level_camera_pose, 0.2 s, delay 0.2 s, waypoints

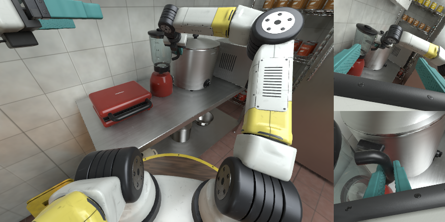R 70 216 815, 23 64 73, 95 3 -32, 18. L -193 23 359, 54 7 84, 83 -19 -52, 110. Camera 513, 0 63 78, 100 0 0
R517554454523564573595503468018 L452506340554507584583481448110

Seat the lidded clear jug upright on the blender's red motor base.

R515554455521564574595505468000
